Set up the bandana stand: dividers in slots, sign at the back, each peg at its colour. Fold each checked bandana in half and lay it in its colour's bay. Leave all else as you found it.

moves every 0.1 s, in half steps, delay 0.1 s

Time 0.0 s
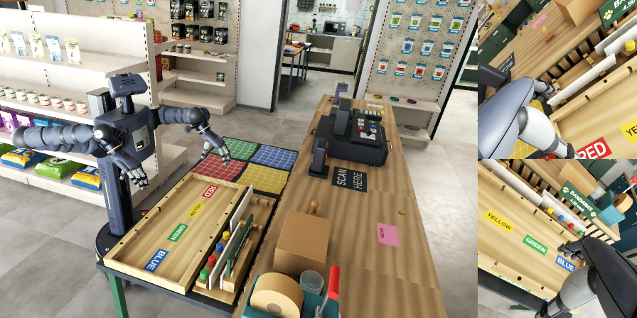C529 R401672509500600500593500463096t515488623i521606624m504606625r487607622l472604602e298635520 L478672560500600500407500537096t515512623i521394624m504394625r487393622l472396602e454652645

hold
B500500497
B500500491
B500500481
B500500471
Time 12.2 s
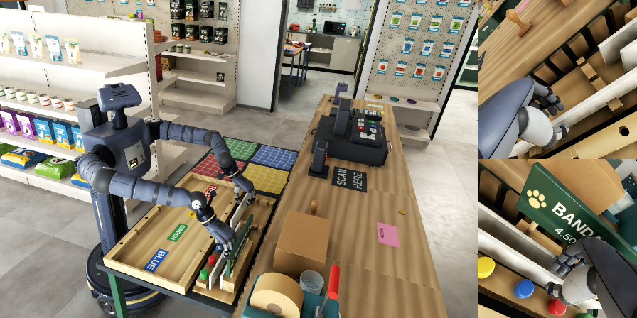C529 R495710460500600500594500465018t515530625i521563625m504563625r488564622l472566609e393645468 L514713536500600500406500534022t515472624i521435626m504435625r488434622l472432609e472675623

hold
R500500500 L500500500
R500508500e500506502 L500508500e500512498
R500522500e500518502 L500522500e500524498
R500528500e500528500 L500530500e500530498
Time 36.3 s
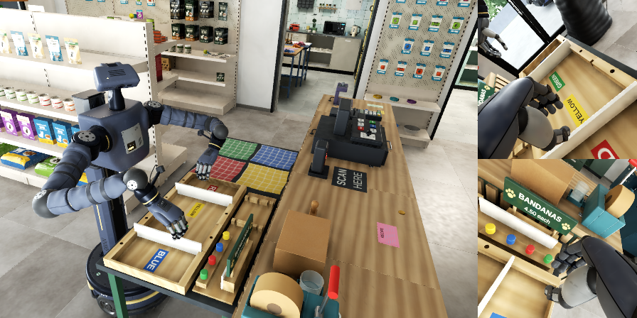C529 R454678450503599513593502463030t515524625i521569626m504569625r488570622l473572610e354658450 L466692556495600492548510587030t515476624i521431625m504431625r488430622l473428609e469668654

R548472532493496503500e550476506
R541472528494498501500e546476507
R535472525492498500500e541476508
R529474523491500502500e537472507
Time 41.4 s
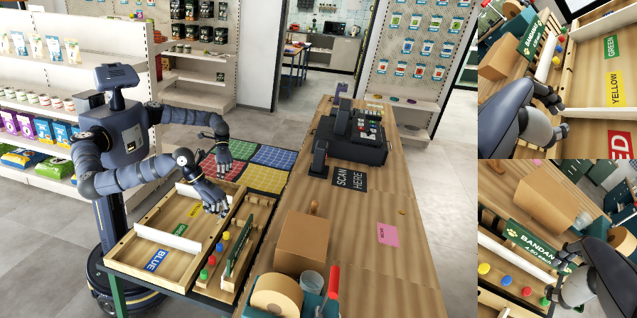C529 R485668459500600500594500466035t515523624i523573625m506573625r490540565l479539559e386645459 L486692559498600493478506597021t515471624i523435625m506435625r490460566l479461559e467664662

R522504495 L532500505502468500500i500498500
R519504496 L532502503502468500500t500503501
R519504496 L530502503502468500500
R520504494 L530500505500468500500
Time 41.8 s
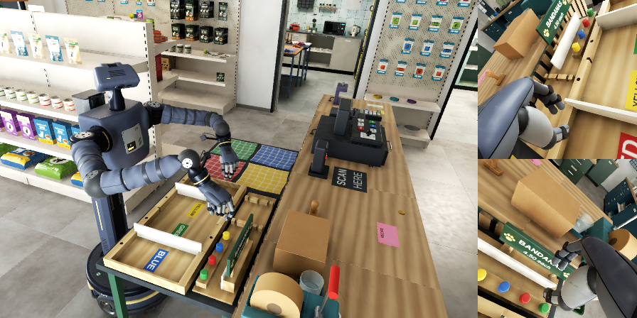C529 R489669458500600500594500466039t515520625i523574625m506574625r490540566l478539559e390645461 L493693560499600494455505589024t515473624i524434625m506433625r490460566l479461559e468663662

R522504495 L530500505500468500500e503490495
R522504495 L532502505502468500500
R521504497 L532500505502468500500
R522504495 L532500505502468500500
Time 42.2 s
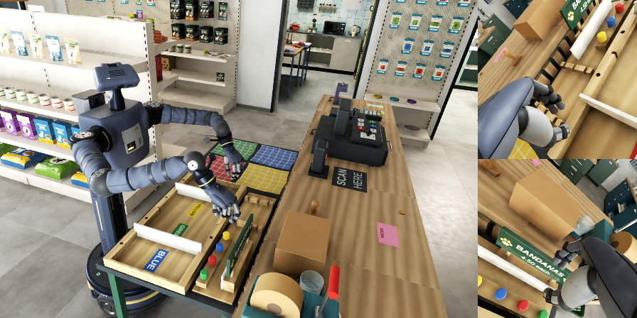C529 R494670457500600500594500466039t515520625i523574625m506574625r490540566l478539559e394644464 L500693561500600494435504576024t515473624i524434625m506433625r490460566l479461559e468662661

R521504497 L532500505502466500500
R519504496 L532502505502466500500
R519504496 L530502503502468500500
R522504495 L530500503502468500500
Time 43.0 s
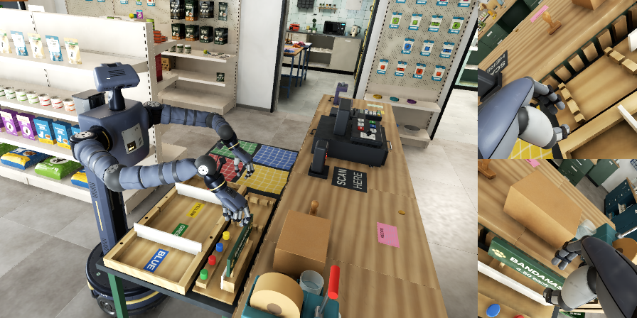C529 R503672455500600500594500466040t515520625i523574625m506574625r490540566l478539559e403644471 L513693564500600497407502537024t515473624i524434625m506433625r490460566l479461559e471661653

R517508496 L532502505502468500500
R515512497 L530502505502468500500
R511514496 L530500503502468500500e505490468
R509516496 L532500503502468500500e505486468
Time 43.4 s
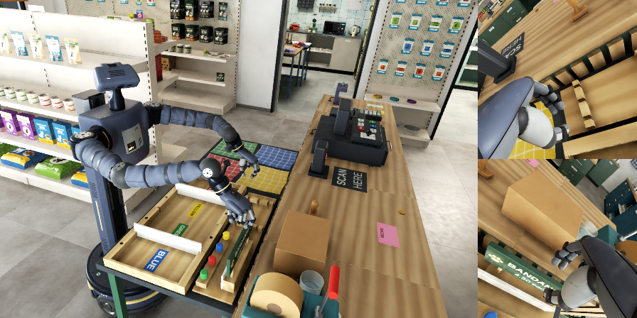C529 R507674455500600500594500466040t515520625i523574625m506574625r490540566l478539559e407643474 L520694565500600498401500514024t515473624i524434625m506433625r490460566l479461559e472661647

R509514496 L532498503502468499500
R507514497 L530500505502468500500
R506512499 L528500504502472500500
R504512499 L524500504502476500500
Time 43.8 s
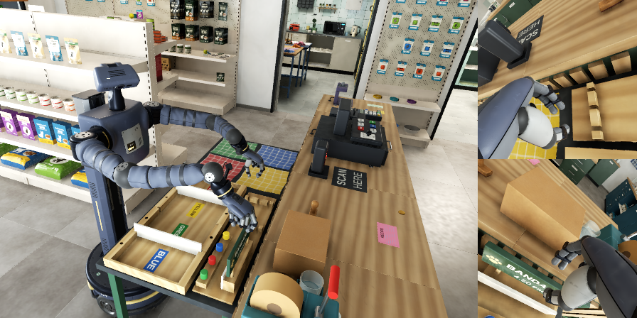C529 R508677454500600500594500466040t515520625i523574625m506574625r490540566l478539559e409644476 L527694566500600499400500491024t515473624i524434625m506433625r490460566l479461559e473658640

R504508499 L516500504502482500500
R502504499 L510500502500488500500
hold
hold
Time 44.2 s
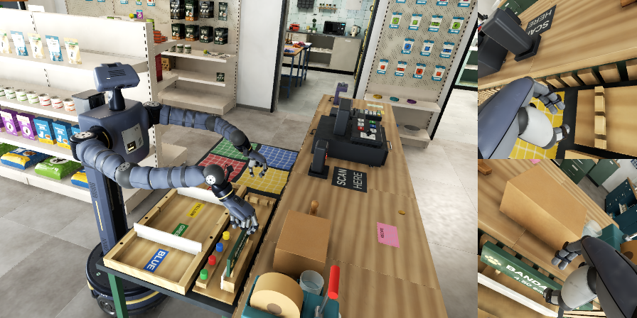C529 R509679454500600500594500466040t515520625i523574625m506574625r490540566l478539559e409645477 L530694567500600500402500479024t515473624i524434625m506433625r490460566l479461559e473658635

hold
L500500500
Rt500506500i500497500m500496500
R500504500i500496500m500495500
R500510500i500496500m500495500
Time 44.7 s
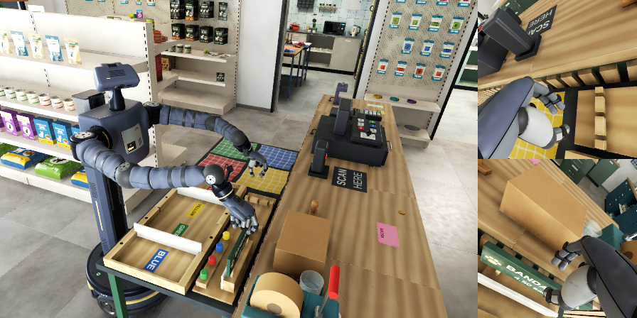C529 R509679454500600500594500466035t515522625i523573625m506572625r490540566l478539559e409645477 L530694567500600500402500479024t515473624i524434625m506433625r490460566l479461559e473658635

R500518500i500496500m500496500
R500522500t500505499i500499500m500498499
R500526500t501514496i500495499m500494498r500501498l501500498
R500526500t500503499i500499500m500499500r500501500l501500500
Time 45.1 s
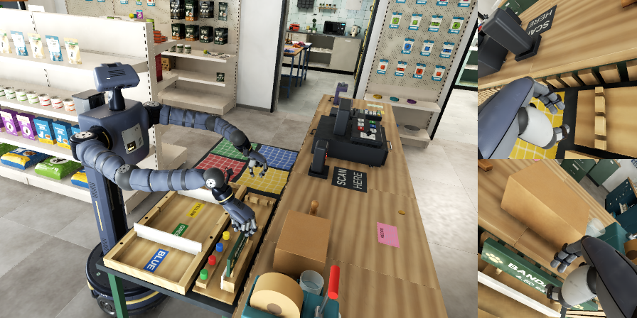C529 R509683454500600500594500466025t515528624i523569625m506568625r490540566l478539559e409647477 L530694567500600500402500479024t515473624i524434625m506433625r490460566l479461559e473658635

R498526500t499496501r500500501
R498524500t499492502l500500501
R500518500
R502512500m500501500
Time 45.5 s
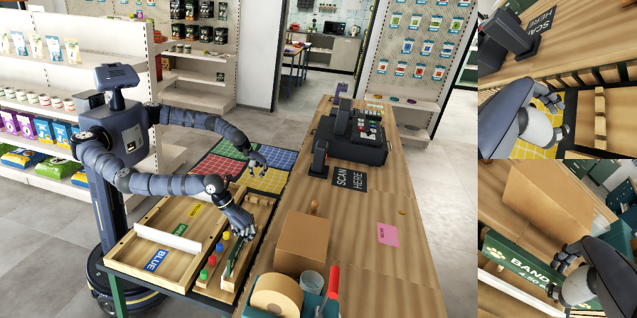C529 R509688453500600500594500466025t515527624i523567625m506567625r490540566l479539559e408650476 L530694567500600500402500479024t515473624i524434625m506433625r490460566l479461559e473658635

hold
hold
hold
hold
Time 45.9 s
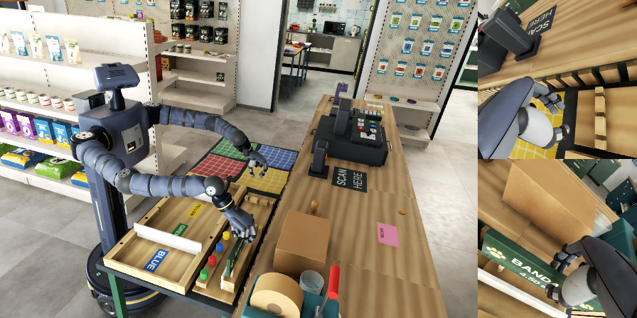C529 R509689453500600500594500466026t515527624i523568625m506568625r490540566l479539559e409651477 L530694567500600500402500479024t515473624i524434625m506433625r490460566l479461559e473658635

hold
hold
hold
hold
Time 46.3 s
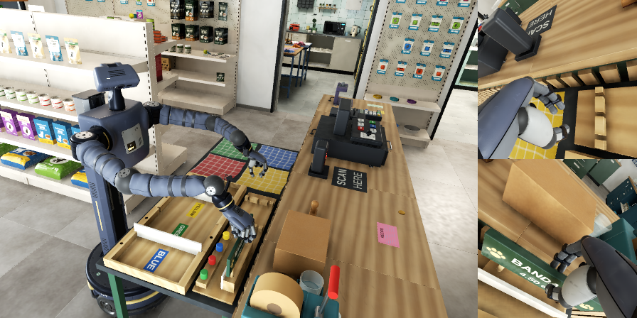C529 R509689453500600500594500466026t515527624i523568625m506568625r490540566l479539559e409651477 L530694567500600500402500479024t515473624i524434625m506433625r490460566l479461559e473658635

Rt500505500i500496500m500495500
hold
Rt500505500i500496500
Rt500505500i500496500m500495500
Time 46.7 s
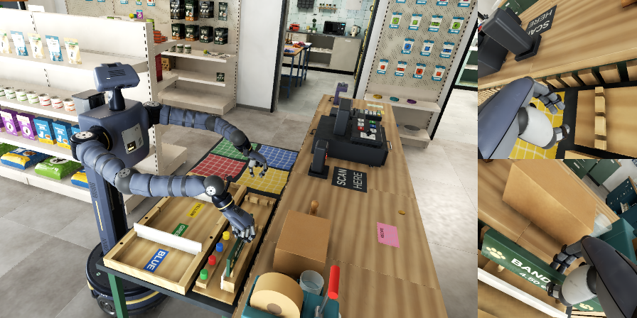C529 R509689453500600500594500466018t515531624i523564625m506563625r490540566l479539559e409651477 L530694567500600500402500479024t515473624i524434625m506433625r490460566l479461559e473658635

Rt500504500i500496500
Rt500504500i500496500m500495500
Rt500505500i500496500m500495500
Rt500500499i500496500m500500499
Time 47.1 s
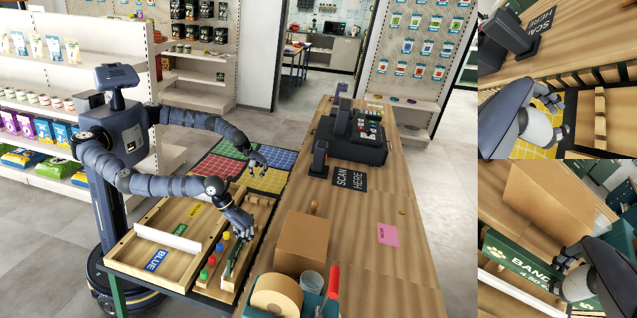C529 R509689453500600500594500466010t515534625i523560625m506559626r490540566l479539559e409651477 L530694567500600500402500479024t515473624i524434625m506433625r490460566l479461559e473658635

Rt500500499i500495500m500501499
Rt501515495i499495498m500493497r500500499l500500499
Rt503531488i498489495m499486494r500500497l500500497
Rt506541478i497483491m499481490
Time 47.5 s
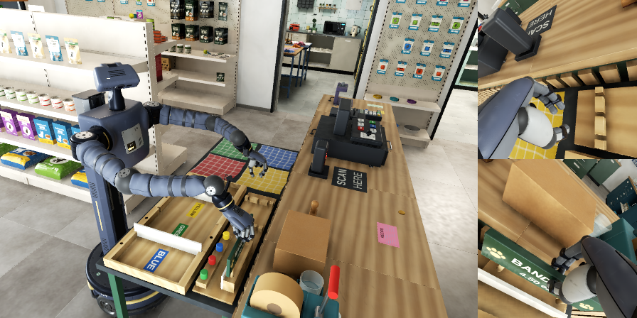C529 R509689453500600500594500466008t515535624i524558625m507558625r490540566l479539559e409651477 L530694567500600500402500479024t515473624i524434625m506433625r490460566l479461559e473658635

Rt506539479i497481491r500500497l501501497
Rm500480489r500500497l501501498
Rl501501498
Rt505538479r500500497l500500498
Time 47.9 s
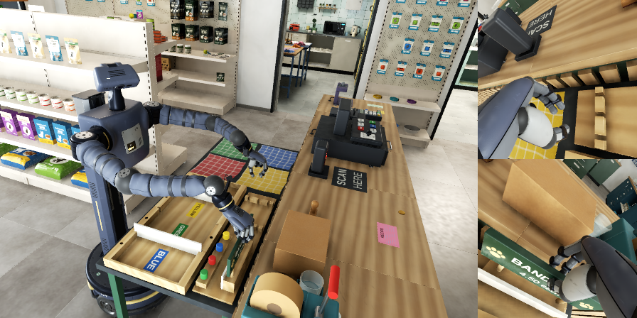C529 R509689453500600500594500466005t516536624i528557625m504557625r491540562l479540555e409651477 L530694567500600500402500479024t515473624i524434625m506433625r490460566l479461559e473658635

hold
R500500502m500481490r500500497l500500498
hold
R500496502
R500492502i491481491r499501498l500501499
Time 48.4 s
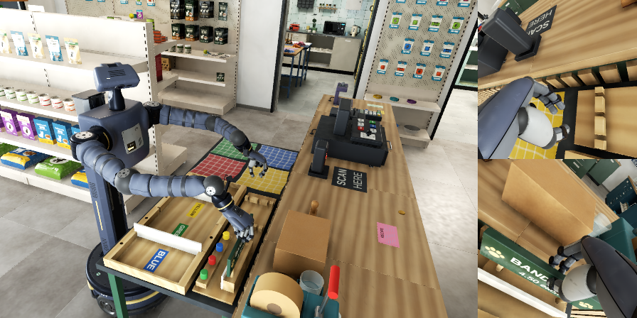C529 R509689453500600500594500465005t517536624i529557625m506557625r491540558l479540553e408651476 L530694566500600500402500479024t515473624i524434625m506433625r490460566l479461559e473658635

R501484502
R500476502
R500470502i490480490m498482490r500502499l500501499
R500470502
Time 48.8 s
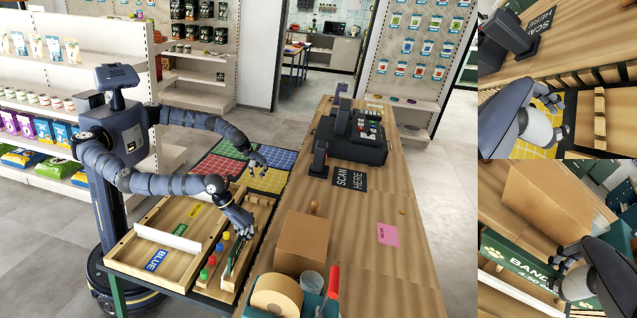C529 R509687453500600500594500465005t517536624i530556625m507557625r490541557l478541552e409650477 L530694566500600500402500479024t515473624i524434625m506433625r490460566l479461559e473658635

R500468500
R498470500i501483492
R498464500e501472502
R498456500
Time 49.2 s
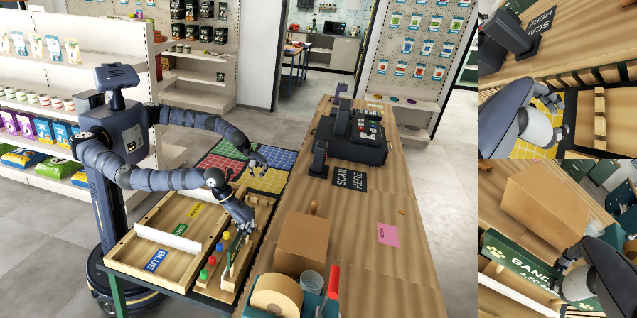C529 R509681454500600500594500466006t516536624i520557625m508557625r490542556l478542551e410646477 L530694567500600500402500479024t515473624i524434625m506433625r490460566l479461559e473658635

R498450500
R500452502
R500462502
R500476500
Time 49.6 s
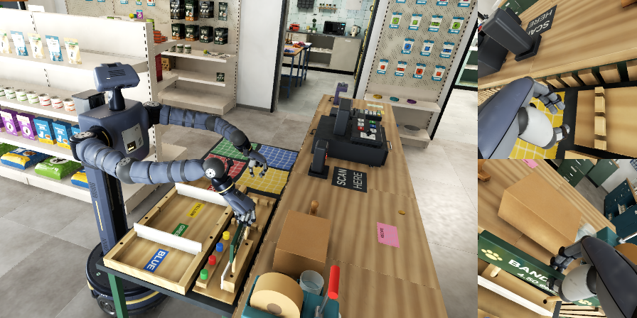C529 R509671453500600500594500466005t517536624i526556624m510557625r490542556l478542551e411640479 L530694567500600500402500479024t515473624i524434625m506433625r490460566l479461559e473658635

R500488500
R500494500
hold
hold
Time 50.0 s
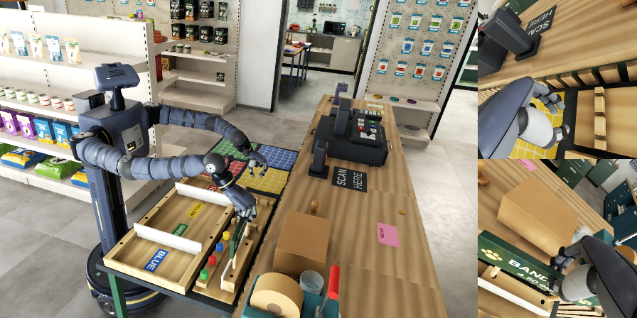C529 R509668453500600500594500466005t517536624i526556624m510557625r490542556l478542551e411638480 L530694566500600500402500479024t515473624i524434625m506433625r490460566l479461559e473658635

hold
hold
hold
R500498502i494483492m495481488
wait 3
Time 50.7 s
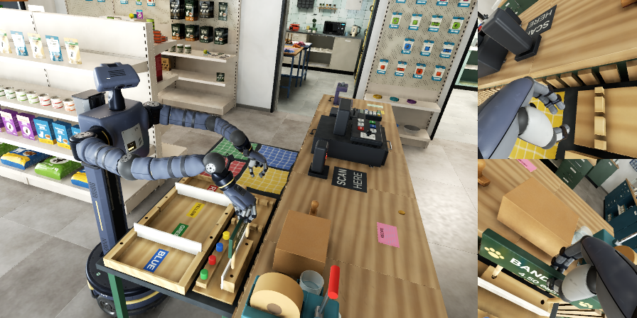C529 R509668454500600500594500466005t517536624i523557625m508557625r490542556l478542551e411638480 L530694567500600500402500479024t515473624i524434625m506433625r490460566l479461559e473658635

B500500498
B500500489
B500500475
R495500495 L497498495 B500500460
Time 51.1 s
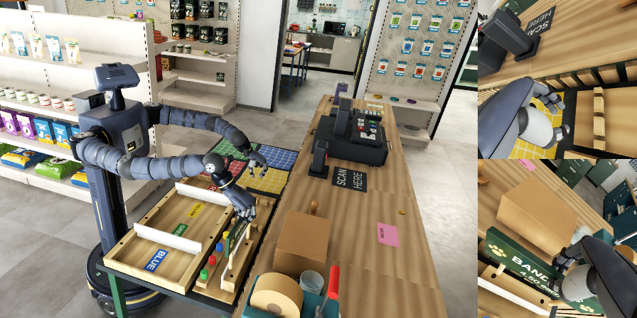C529 R508668452500600500594500465005t517536624i523557625m507557624r490542556l478542551e410638480 L530694565500600500402500480024t515473624i524434625m506433625r490460566l479461559e473658634

B500500447
B500500437
R497498497 L499498498 B500500431
Ri498483493m498481489 B500500427
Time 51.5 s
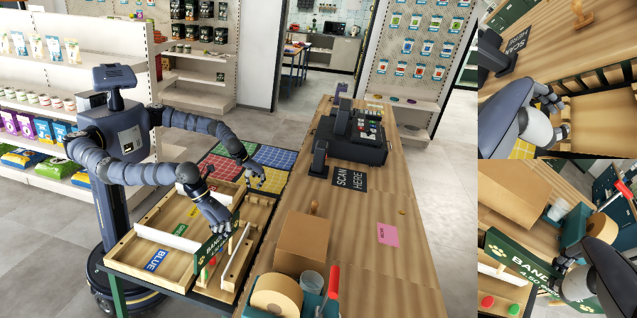C529 R486668431500600500587500451005t517536624i523557625m507557624r490542556l478542551e393638472 L524694539500600500400500495024t515473624i524434625m506433625r490460566l479461559e478658616

B500500425
R498498501 L498500500 B500500426
B500500430
Rt503538480i495482492 L500500502 B500500436
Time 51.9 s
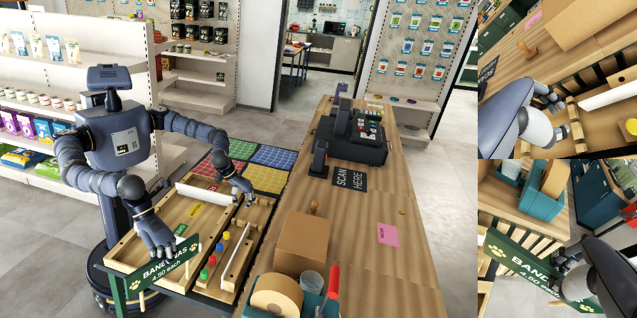C529 R448668405500600500575500434006t517536624i525557625m505557624r490542556l478542551e366638466 L508694503500600500401500517024t515473624i524434625m506433625r490460566l479461559e480658587

B500500446
R503496503 B500500458
L503500505 B500500471
R505496503 B500500485
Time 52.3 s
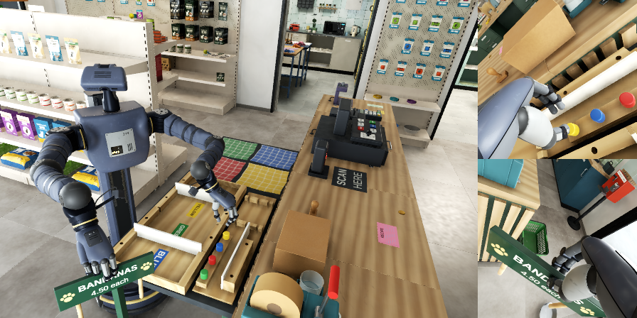C529 R415668392500600500563500422005t516537624i523558625m504556624r490542556l478542551e345638466 L491694478500600500405500532024t515473624i524434625m506433625r490460566l479461559e478658566

R507498504 L505500505
Rt502538480
R501498502
hold
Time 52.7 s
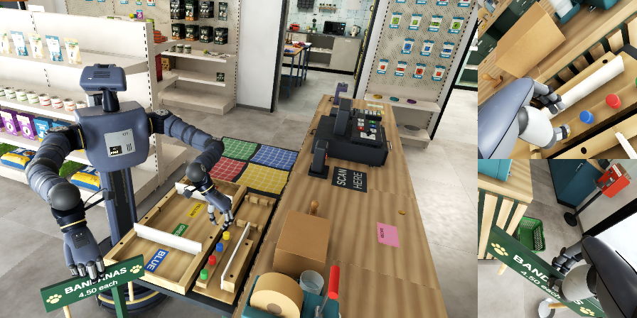C529 R411668391500600500561500421005t516537624i523558625m504556624r490542556l478542551e343638466 L489694475500600500406500535024t515473624i524434625m506433625r490460566l479461559e478658564

hold
hold
Rt501537480m500480488
hold
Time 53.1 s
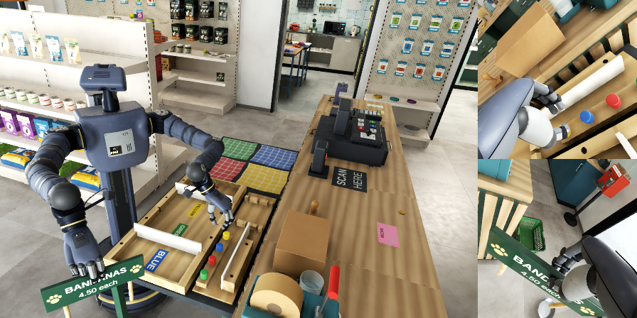C529 R411668391500600500561500421005t516537624i523558625m504556624r490542556l478542551e343638466 L489694475500600500406500535024t515473624i524434625m506433625r490460566l479461559e478658564

hold
Rm498481489 L500500500t500499500
L507504496t500496500i500501500m500501500
L516508492t501488497i499505499m500505499r500500498l500500499
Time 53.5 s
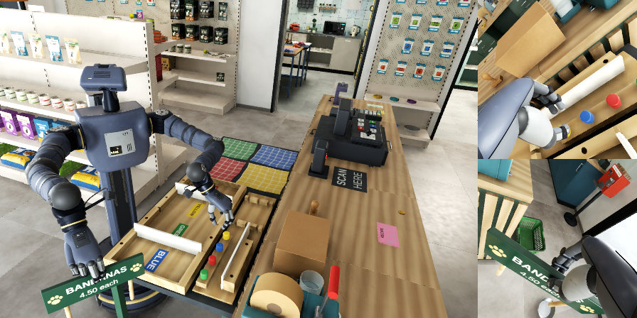C529 R411668391500600500561500421005t516536624i523557625m507556624r490542556l478542551e343638466 L489694475500600500406500535024t515472624i524434625m506433625r490460566l479461559e478658564

L531516483t500496499i500502500m500502500r500500499l500500501
L543522475t500503501r500500501l500500501
L548526470500498500500i501498501r500500501
L550528471
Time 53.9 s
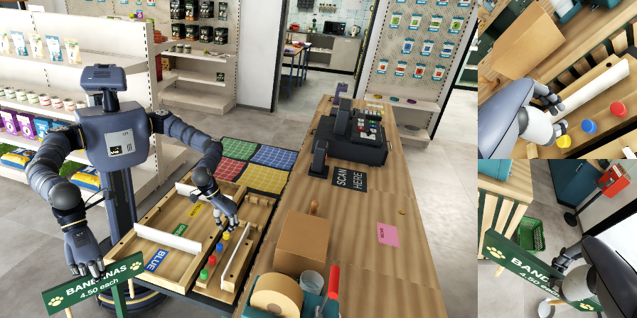C529 R411668391500600500561500421005t516536624i523557625m508557625r490542556l478542551e343638466 L495697472499600500406499535016t515467623i523436625m506436625r490460566l478461560e476659561

L545528474
L536528480
L524530487
L512530495
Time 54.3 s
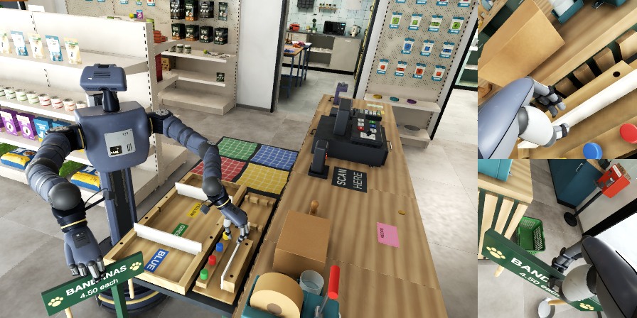C529 R411668391500600500561500421005t515536624i523557625m508557625r490542556l478542551e343638466 L505703466499600501406499534020t515471625i524435626m506436625r490460566l478461560e471659555

L504528499
L500526500
L500522500
L500518500
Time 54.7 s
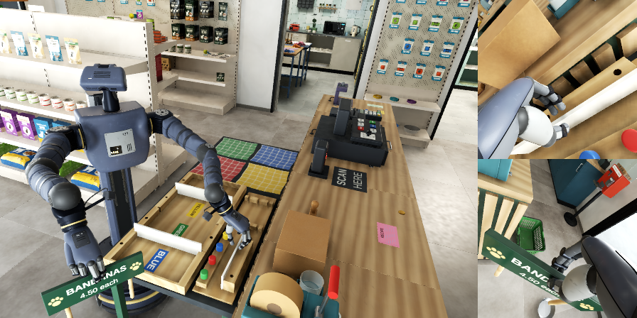C529 R411668391500600500561500421005t515536624i523557625m508557625r490542556l478542551e343638466 L506710465499600500406499534020t515471625i524435626m506436625r490460566l478461560e470662554

L500514500
L500510500
hold
Ri497484492
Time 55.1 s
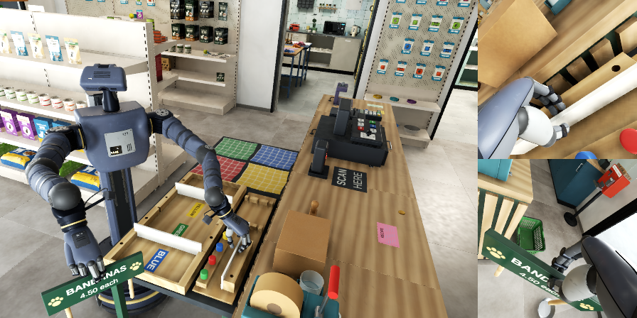C529 R411668391500600500561500421005t515536624i523557625m508557625r490542556l478542551e343638466 L506713465500600500406499534020t515471625i524435626m506436625r490460566l478461560e469664554

L500500502
hold
Lt500494500i500505500m500503501
Li500506500m500504501
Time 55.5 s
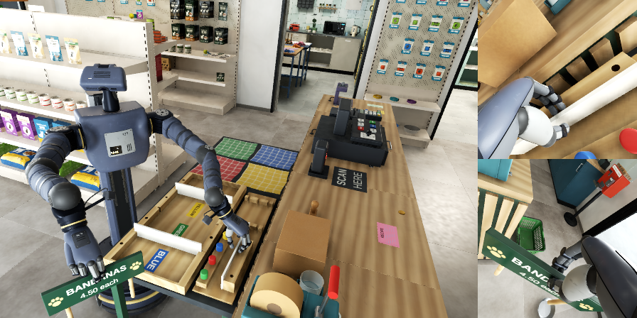C529 R411668391500600500561500421005t515536624i522557624m508557625r490542556l478542551e343638466 L506713465500600500406500534020t515471625i524435626m506436625r490460566l478461560e469664554

Lt500494500i500506500m500505500
Lt500494500i500507500m500506500
Lt500495500i500506500m500506500
Lt500495500i499507500m500505500
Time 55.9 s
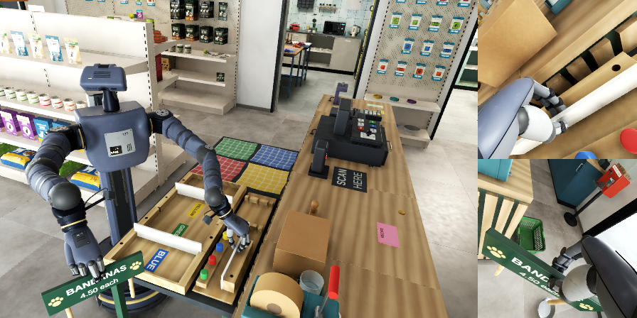C529 R411668391500600500561500421005t515536624i522557624m508557625r490542556l478542551e343638466 L507713465500600500406500534008t515464625i524441626m506441626r490460566l478461560e469664554

Ri498484493m496480487 Lt500492497i499506498m500504498
Lt502476490i497512495m499509495r500500497l501500498
Lt505463481i496518491m499515491l501500497
Lt506460477i495520489m498518489r500500497
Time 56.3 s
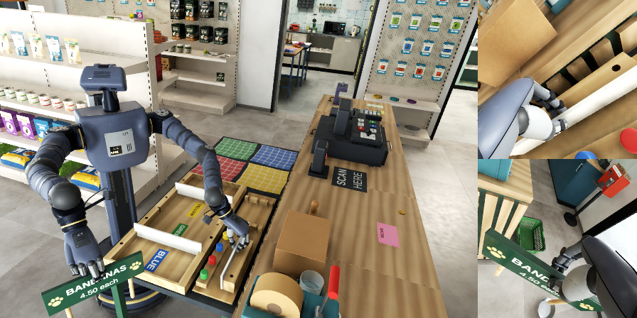C529 R411668391500600500561500421005t515536624i523557625m508557624r490542556l478542551e343638466 L506713465500600500406500534003t515462625i524444626m506444626r490460566l479461560e469664554

Li493521490m498519489r500500497l501500497
Lr500500497
Lr500500497l501500498
Lr500500497l500500498
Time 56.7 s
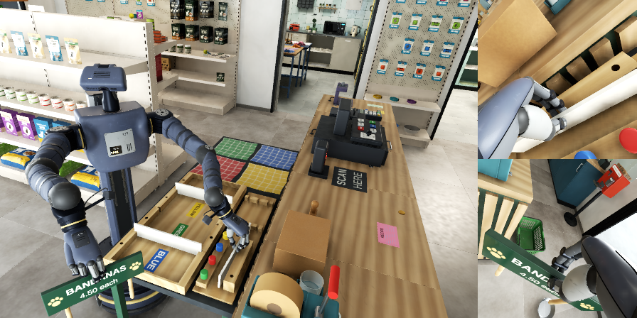C529 R411668391500600500561500421005t515536624i523557625m508557624r490542556l478542551e343638466 L506713465500600500406500534001t515461624i525445626m505444625r490460562l479461556e469664554

hold
Lr500499497l500500498
L500498500
L500494502500498500500
L498488501r499499499l500499499
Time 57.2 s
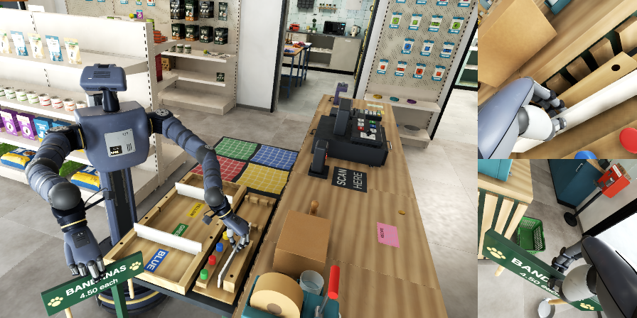C529 R411668391500600500561500421005t515536624i523557625m508557624r490542556l478542551e343638466 L506713465500600500406500534001t514461624i525445626m505444625r491460558l479461553e469664554

L496482501500496500500
L493472503
L493466503i494522489r500499499l500499499e507480506
L497458503
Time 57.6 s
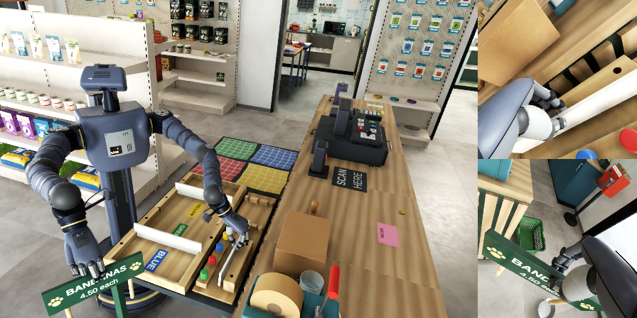C529 R411668391500600500561500421005t515536624i523557625m508557624r490542556l478542551e343638466 L506710466500600500405499532001t514461624i525445626m505444625r490459557l479460552e469662554

L497454505
L494452507
L489452510
L487454513
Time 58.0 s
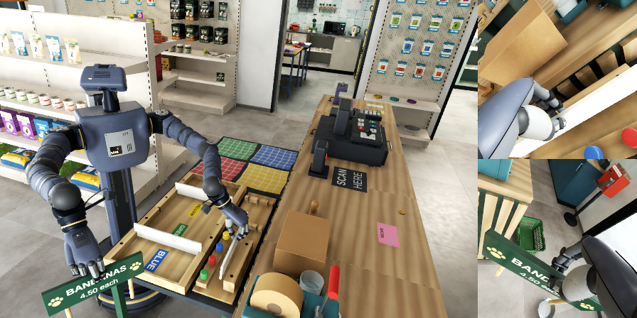C529 R411668391500600500561500421005t515536624i523557625m508557624r490542556l478542551e343638466 L505700466500600500405500532001t514460624i522444626m504444625r490458556l478459551e471658555

Rt503537480i497485494m497479487 L484456517
L486466515
L489478512
hold
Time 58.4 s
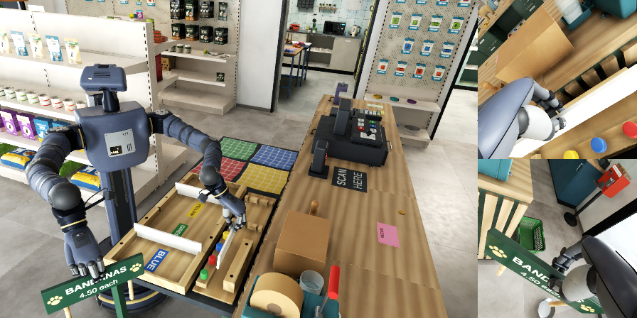C529 R411668391500600500561500421006t515537624i522558625m506557624r490542556l478542551e343638466 L502692469500600500405500532001t514460624i522444626m504444625r490458556l478459551e474655558

Rt503537481i498483493 L498496501
hold
hold
L492498508498504500500
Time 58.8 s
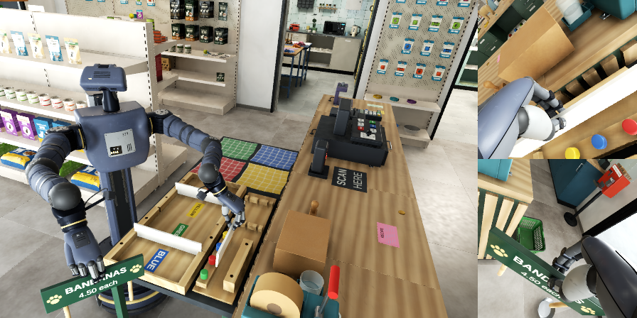C529 R411668391500600500561500421006t515537624i522558625m506557624r490542556l478542551e343638466 L501691470500600500405499532001t514460624i522444626m504444625r490458556l478459551e474655558

L479498518497508497500
L464498533495516495500e533508551
L453496542493526494500
L450498548495530497500
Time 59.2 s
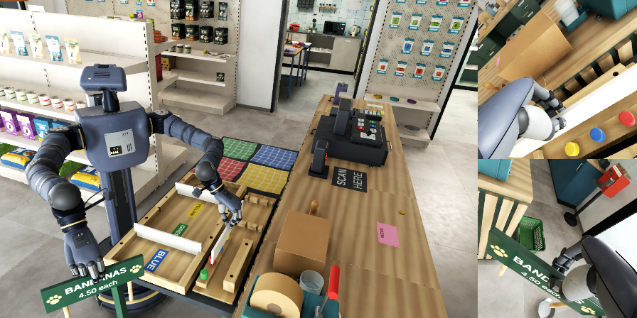C529 R411668391500600500561500421006t515536624i522558625m506557624r490542556l478542551e343638466 L497690473502600498408502538001t514460624i522444626m504444625r490458556l478459551e478656564

L452498546497532497500t507462479r500499500l500499500
L458500539498534500500
L465500535500534500500
L467502535502532500500
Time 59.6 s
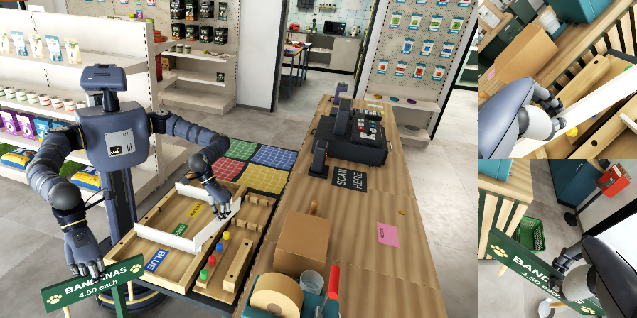C529 R411668391500600500561500421006t515536624i522558625m506557624r490542556l478542551e343638466 L487690482504600494419507558001t514461624i522444626m504444625r490457556l478458551e485659577

L467502535500532500500
L467502533500534502500
L467502533500534502500
L467500533500534500500e512498546
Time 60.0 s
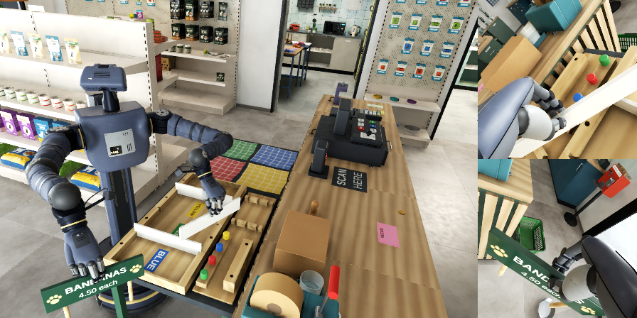C529 R411668391500600500561500421006t515536624i522558625m506557624r490542556l478542551e343638466 L480691489502600493435506576001t514461624i522444626m504444625r490457556l478458551e488660587

Rt502537481 L467500533500534500500e510494544
L467500535502532500500
L465502535501532502500
L467502533500534502500
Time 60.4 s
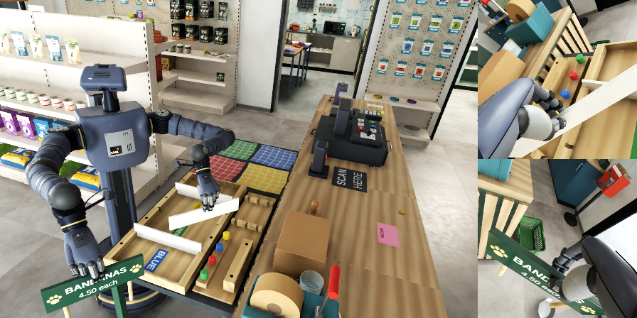C529 R411668391500600500561500421006t515536624i522558625m506557624r490542556l478542551e343638466 L473691496501600493456506590001t514461624i522444626m504444625r490457556l478458551e490660596

L467502533500534500500t506462479
L467500533500532500500
L467502533500532502500
L467502533500534502500
